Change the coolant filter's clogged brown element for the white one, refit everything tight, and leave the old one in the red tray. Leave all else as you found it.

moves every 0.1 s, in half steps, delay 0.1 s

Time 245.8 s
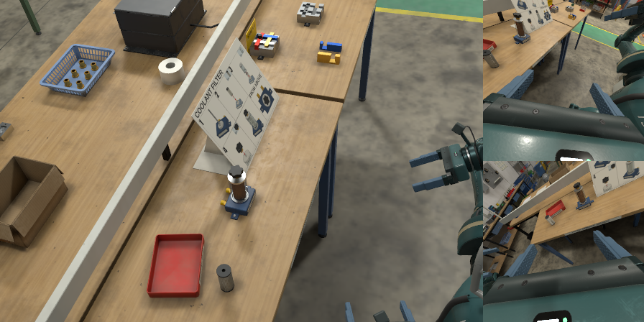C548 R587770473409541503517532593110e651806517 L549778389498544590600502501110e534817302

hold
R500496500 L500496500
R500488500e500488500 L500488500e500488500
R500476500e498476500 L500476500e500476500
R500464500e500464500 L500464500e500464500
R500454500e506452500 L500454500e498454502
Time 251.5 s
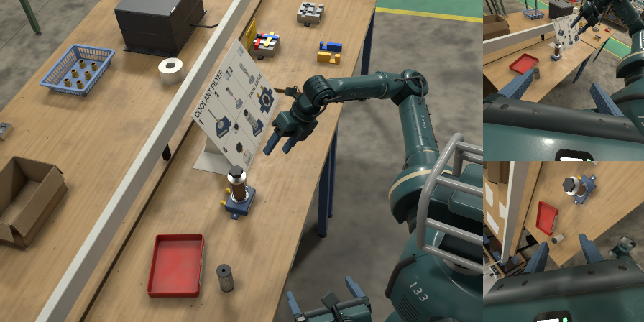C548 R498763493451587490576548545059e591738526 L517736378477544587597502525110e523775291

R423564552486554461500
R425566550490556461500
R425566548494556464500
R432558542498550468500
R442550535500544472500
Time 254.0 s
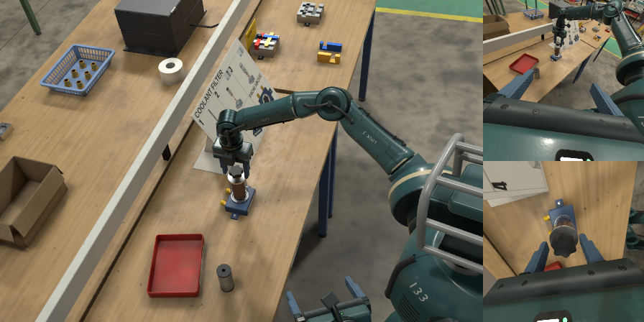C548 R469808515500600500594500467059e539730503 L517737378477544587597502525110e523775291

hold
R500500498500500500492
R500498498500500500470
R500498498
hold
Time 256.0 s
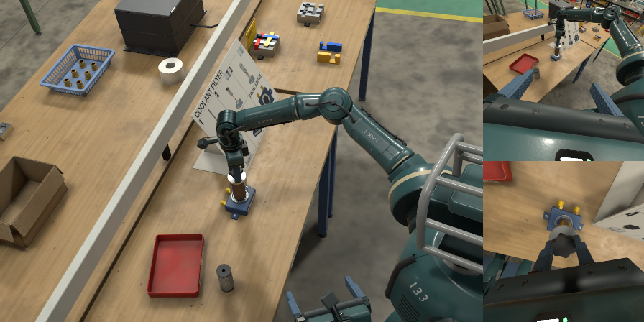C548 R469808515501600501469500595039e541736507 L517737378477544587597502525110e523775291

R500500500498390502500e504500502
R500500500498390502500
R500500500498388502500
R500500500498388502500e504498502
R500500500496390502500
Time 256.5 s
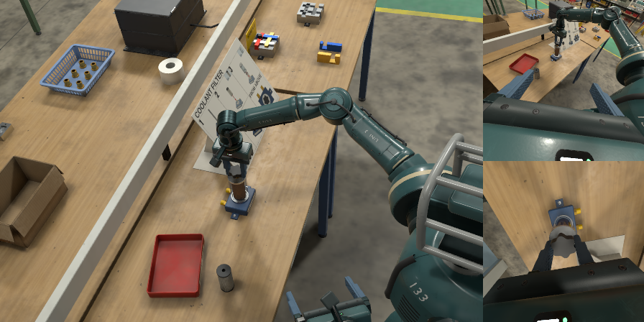C548 R469808515501600501402501521039e541736508 L517737378477544587597502525110e523775291

R502500500496390502500
R502500500498390502500e500498502
R502500500498388502500
R502500500498396500500
R502500500498436500500
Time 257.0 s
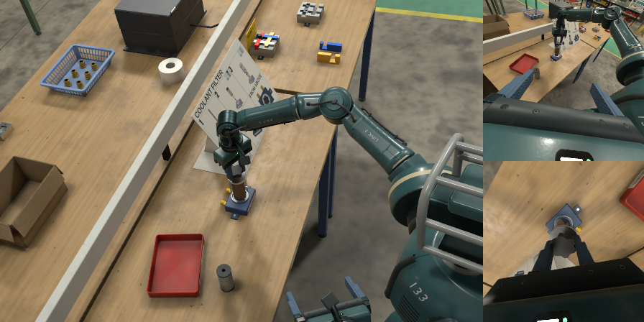C548 R469808515500600501433501426039e542736508 L516737378477544587597502525110e523775291

R502500500498476500500
hold
hold
R502500500498502500511
hold
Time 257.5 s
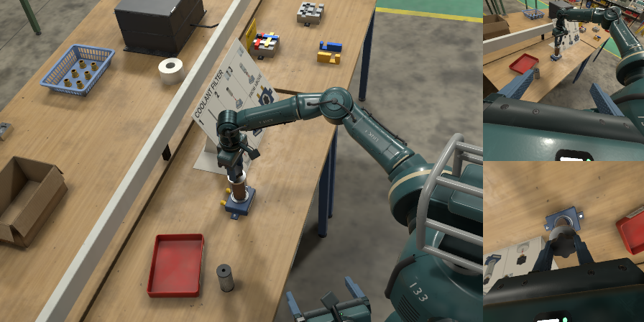C548 R469808515500600501457501410039e542736508 L516737378477544587597502525110e523775291

hold
R500500500498500500500
R500500500498508500500
R500500500500550500500
R498500500500592500500
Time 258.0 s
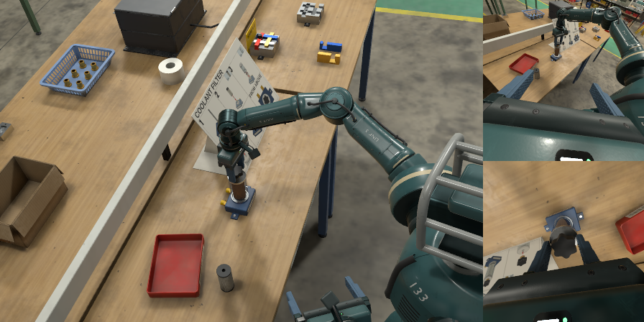C548 R469808515500600500456500410050e542736508 L517737378477544587597502525110e523775291

R498500498500612500500
R500498498500616500500
R500500500500618498500
R500500500498616498500
R498500500500618500500
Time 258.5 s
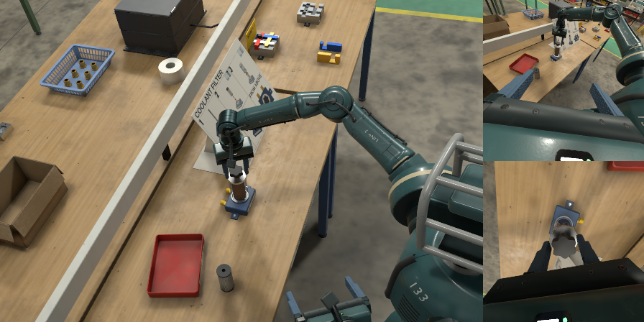C548 R469808515500600500401500489050e541733506 L517736378477544587597502525110e523775291

R498500498500618500500
R500500498500616500500
R500500500500616500500
R500500500500616500500
R500498500498616500500e494492492
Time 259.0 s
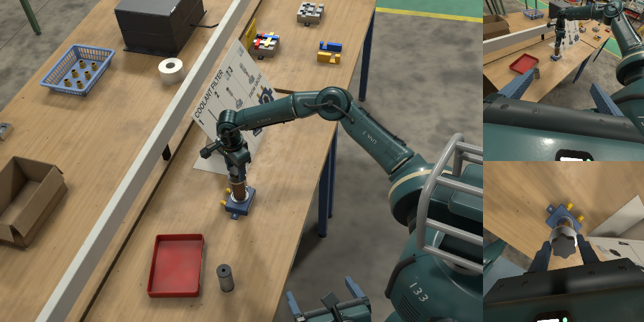C548 R469808515500600500446500584050e539729503 L517737378477544587597502525110e523775291

R500500498498618498500
R500500500500616498500e494496494
R498500500500616498500
R500502500500616500500e500500502
R500500500500618500500
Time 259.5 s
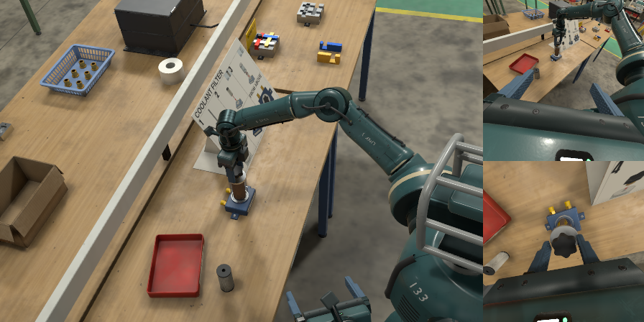C548 R469808515500600500551500586050e538727500 L517736378477544587597502525110e523775291

R500500500500616498500e502504502
R500500500500616498500
R500500500500616500500e500500500
R500498500500616500500e502502504
R500500500498616500500
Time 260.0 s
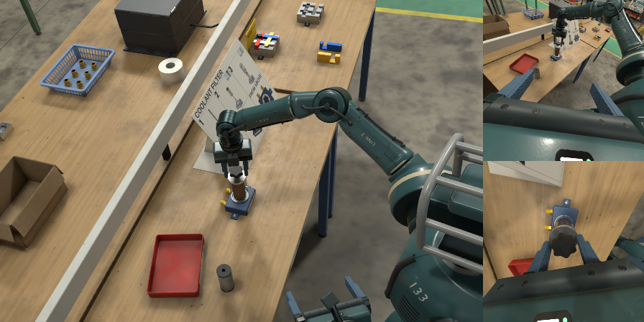C548 R469808515500600500600500495050e538727500 L517737378477544587597502525110e523775291

R500502500498602500500e498500500
R500500500500580498500e502504504
R502500500500554498500
R500500500500532500479
R500500500500514500500
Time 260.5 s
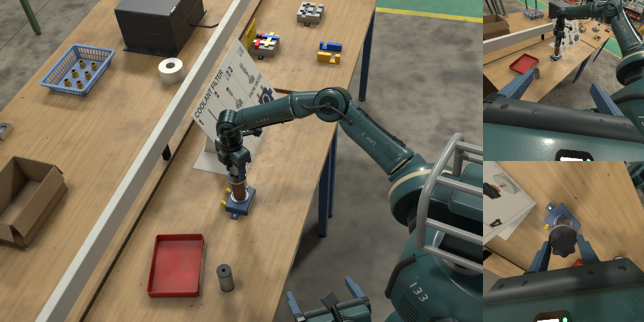C548 R469808515500600500563500422050e538727501 L517736378477544587597502525110e523775291

hold
hold
hold
hold
R500500498500492500500
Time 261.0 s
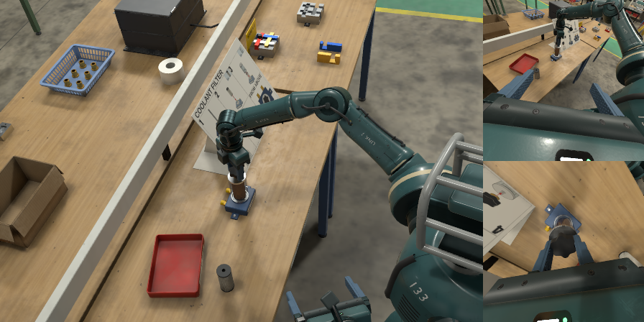C548 R469808515500600500557500418039e538727500 L517737378477544587597502525110e523775291

R500500498500452500500
R500500500500408500500
R500500500500388500500
R500500500500384502500
R500500500500384502500e509516517
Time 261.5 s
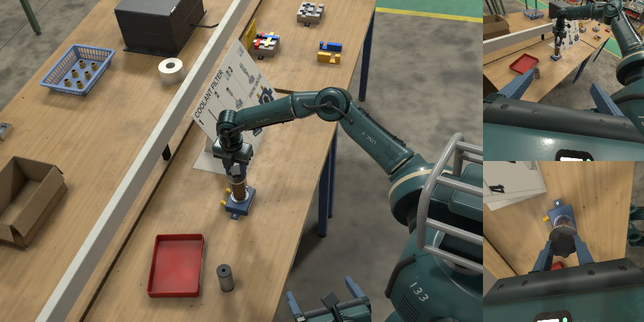C548 R469808515500600500596500473039e539729502 L517736378477544587597502525110e523775291

R500500500500386502500
R500500500500384502500
R500500500500384502500
R500500500500384502500
R498500500498384502500e509516513
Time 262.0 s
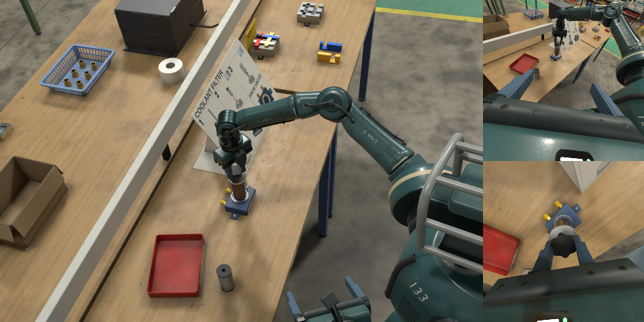C548 R469808515501600500569499572039e540732505 L517737378477544587597502525110e523775291

R498500500498384502500
R498500500498384502500
R498500500498386502500
R498500500498384502500
R498500500498384502500
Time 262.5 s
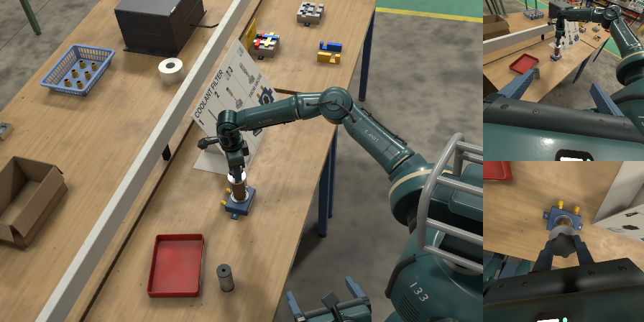C548 R469808515501600501468499595039e541735507 L517736378477544587597502525110e523775291

R500500500498384502500
R500500498496384502500e502500502
R500500498496384502500
R500500498496384502500
R500500498498384500500e500498498
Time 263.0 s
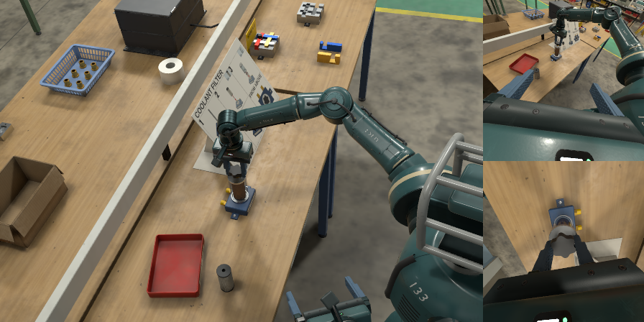C548 R469808515500600501401500515039e542736508 L517737378477544587597502525110e523775291

R500498498498384500500
R500500498498384500500
R502500498498384500500
R502500498498392500500
R502500498498432500500
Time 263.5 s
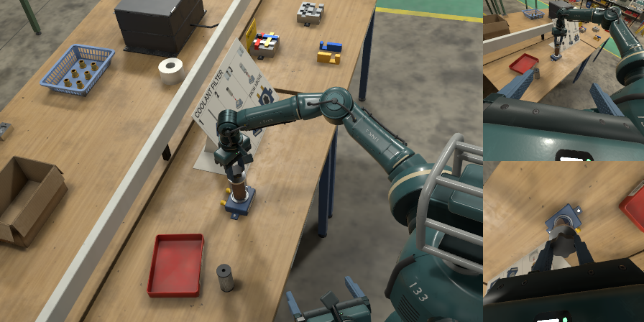C548 R469808515500600501441501420039e542736508 L516737378477544587597502525110e523775291

R502500498498476500500
hold
hold
R502500500498500500511
hold
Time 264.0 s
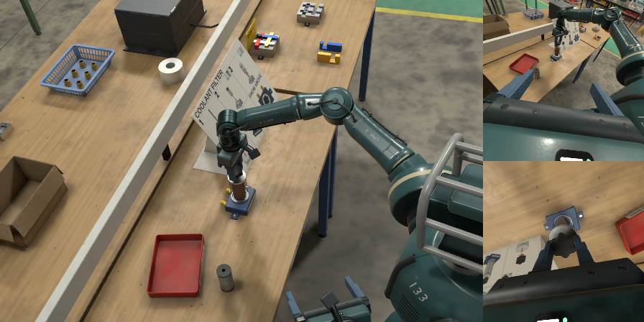C548 R468808515500600501458501409039e542737509 L516737378477544587597502525110e523775291

R502500500498502500500
hold
R500500500500510500500
R500500500500550500500
R500498500500592500500
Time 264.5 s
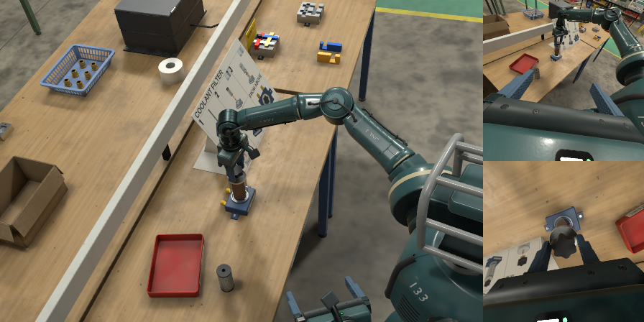C548 R469808515500600500451500413050e542737509 L517737378477544587597502525110e523775291

R500500500500612498500
R498500500498616498500
R498500500500618500500
R500500500500618500500e500490496
R500498498500616500500
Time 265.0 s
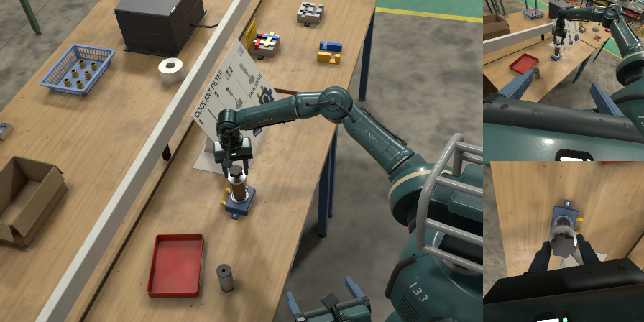C548 R469808515500600500400500500050e541734506 L517737378477544587597502525110e523775291

R500500500500618498500
R500500498500618498500
R500500500500616500500e500490494
R500500500500616500500
R500500500498618500500
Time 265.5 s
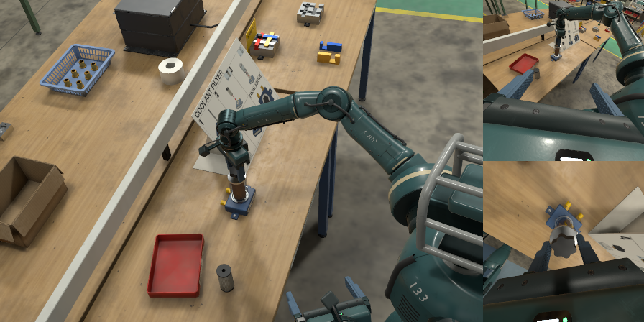C548 R469808515500600500454500589050e540731504 L517737378477544587597502525110e523775291

R498500500500618500500
R498500498500616498500
R498500498500618498500
R500500500500616500500e498492494
R502500500500616500500e502496500
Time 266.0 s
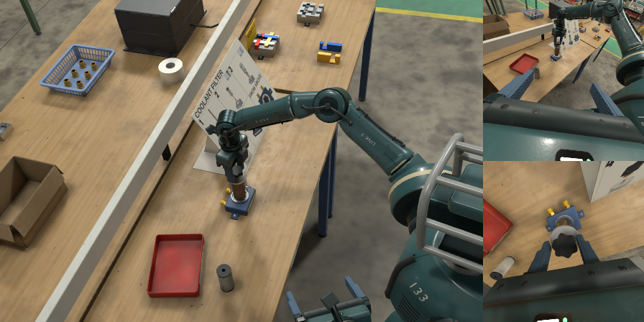C548 R469808515500600500560500580050e538728500 L517737378477544587597502525110e523775291

R500500500500616500500e502502504
R498500500500618498500
R500500500498618498500e500502500
R500500500498618500500e506504506
R502500502500614500500e502502504
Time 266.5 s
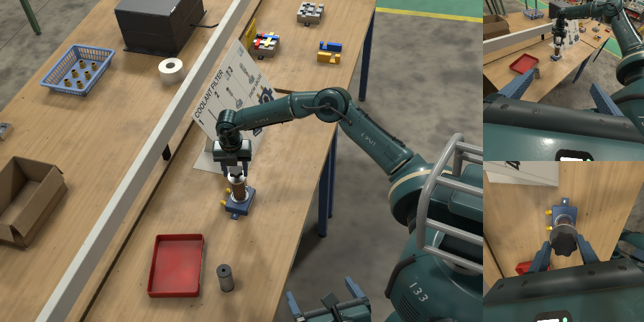C548 R469808515500600500599500483050e538727500 L517737378477544587597502525110e523775291

R500500500500600498500
R500500498500582498500e498502500
R500500500500554500500
R502500502500532500479
R500500500500514500500
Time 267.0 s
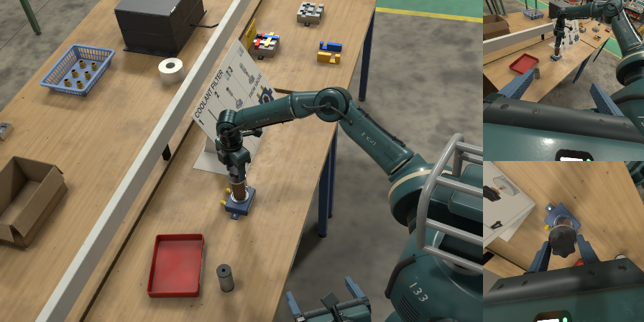C548 R469808515500600500561500420050e538727501 L517736378477544587597502525110e523775291

R498500498500504500500
hold
R500500498498492500500
R500500498500452500500
R500500498500408500500
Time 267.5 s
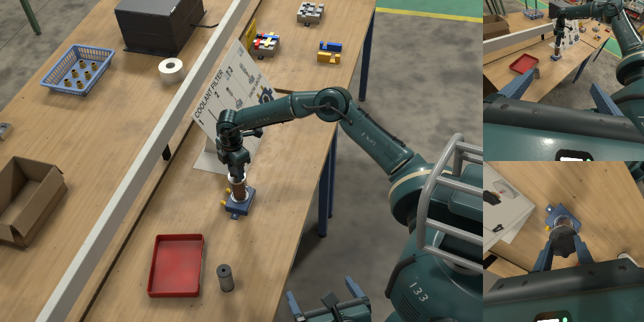C548 R469808515500600500563500422039e538727501 L517737378477544587597502525110e523775291

R500500500500388500500
R500500500500384500500e509518517
R500500500500384502500
R500500500500384502500
R500500500500384502500
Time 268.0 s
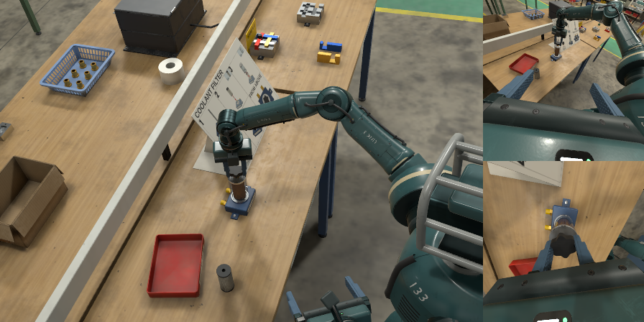C548 R469808515500600500599500516039e540731504 L517737378477544587597502525110e523775291

R500500500500384502500
R500500500500384502500
R498500500500384502500e507516512
R498500500500384502500
R500500500498384502500
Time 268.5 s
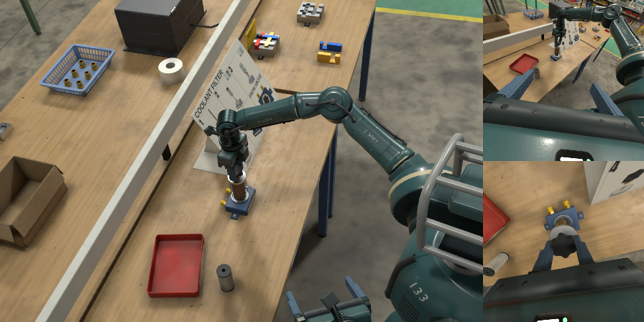C548 R469808515501600501532499595039e541734506 L517736378477544587597502525110e523775291

R500500500498384502500
R500500500498384502500
R498500500498384502500
R500500500498384502500
R500500498498384502500e502496500
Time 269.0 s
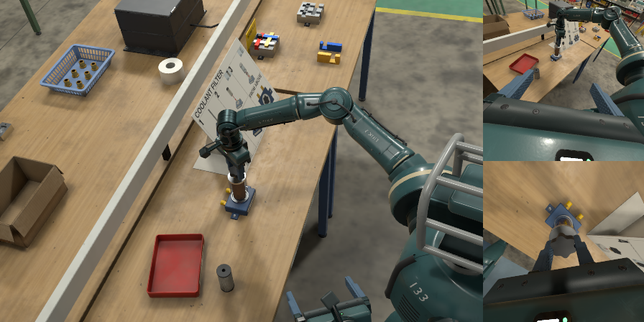C548 R469808515501600501431500572039e541736508 L517736378477544587597502525110e523775291

R500500498498384502500
R500500498498384502500
R500500498498384502500e498496500
R500500498496384500500
R500500498498384500500
